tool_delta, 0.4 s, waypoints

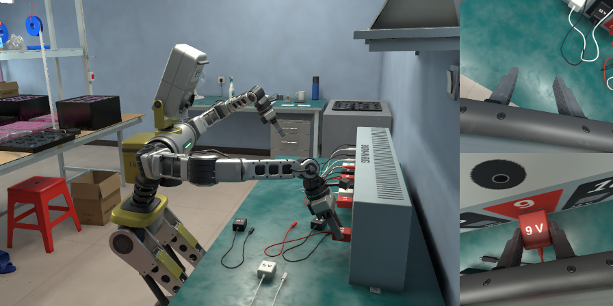R 302 535 1042, 45 88 -15, -31 0 -95, 39. L 223 398 1754, 55 84 2, 3 0 -100, 54. Base. Camera 605, -1 27 96, 100 3 0

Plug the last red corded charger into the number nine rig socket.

R498500500500503500490 L501500501500500500500 B501500501
